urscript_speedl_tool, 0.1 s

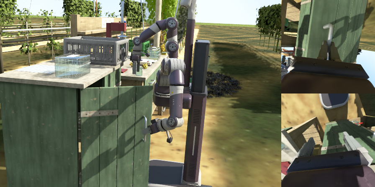R -19 394 2123, 0 100 0, -20 0 -98, 94. L 48 616 1505, -66 50 56, -65 0 -76, 12. Camera 792, 1 26 97, 100 -4 0

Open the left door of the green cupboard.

speedl(in_tool([0.000, 0.000, 0.000, 0.00, 0.00, 0.00]), a=5) # right
rq_move(0) # right
speedl(in_tool([0.069, 0.150, -0.129, 0.07, 0.02, 0.00]), a=5) # left
rq_move(255) # left
